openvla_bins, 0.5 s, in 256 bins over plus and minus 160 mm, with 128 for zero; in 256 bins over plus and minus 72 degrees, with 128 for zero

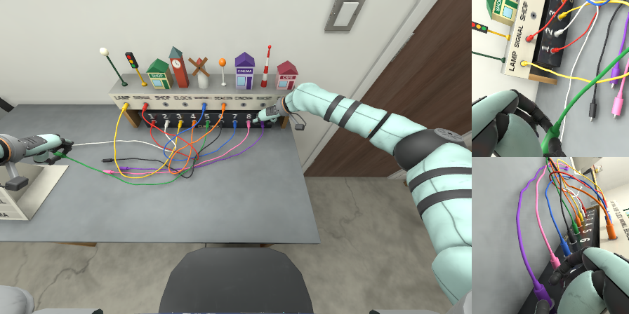R 110 -134 638, 0 19 98, -100 0 0, 14, tips 15 21 90, 15 56 91, 5 38 54. L -501 -4 456, -38 39 84, -35 78 -52, 2, tips 14 -28 90, 15 -47 91, 5 -38 53. Base. Head 0 46. Camera 503, 0 -55 -83

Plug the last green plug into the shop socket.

161 125 55 129 139 143 74 128 128 128 128 128 128 128 128 131 204 64 123 127 156 168 0 128 126 126 129 131 126 128 128 128 128 128 128 128 128
